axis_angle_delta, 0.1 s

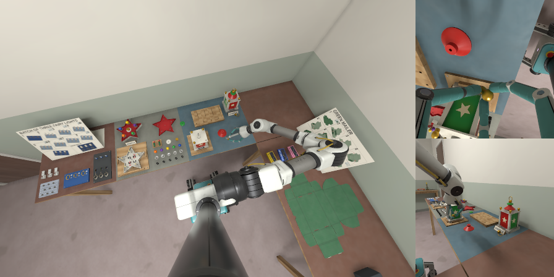R 368 -286 132, 18 54 -82, -92 39 5, 15, tips 0 -13 199, 14 6 200, -13 6 199. Base. Camera 35 -27 1143, 35 -9 -93, -28 -96 -1

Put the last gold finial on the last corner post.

position: 0.7 5.0 2.3; rotation: 0.28 0.79 -0.54 19.2; gripper: 0.0; thumb: 0.0 0.1 -0.1; index: -0.7 -0.2 -0.2; middle: 0.8 -0.1 -0.2
base: 0.0 0.0 0.0
